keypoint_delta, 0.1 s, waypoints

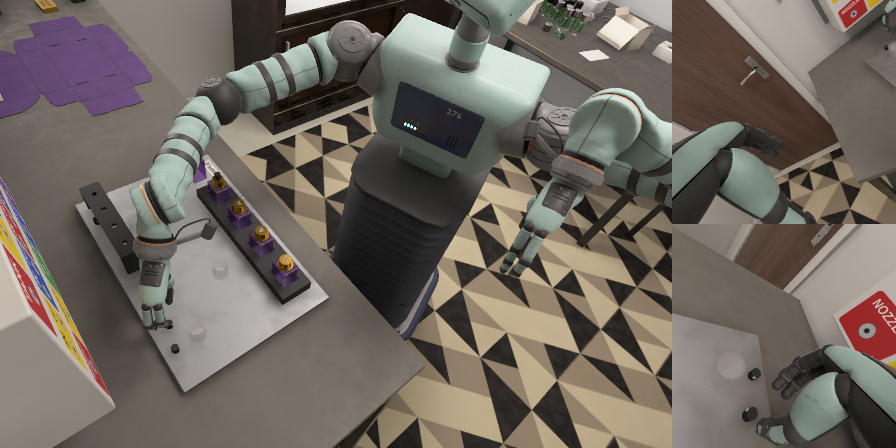R -205 714 350, 0 100 0, -9 0 -100, 30, tips 12 18 105, 20 60 105, 5 61 106. L 338 474 373, 0 100 0, 50 0 87, 81, tips 13 10 103, 18 -89 104, 3 -90 105. Base. Camera 784, 11 77 63, 99 -14 0

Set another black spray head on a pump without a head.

R500500500499500495501499504t500500500i500500500 L499499500502501500502501500 B500500500
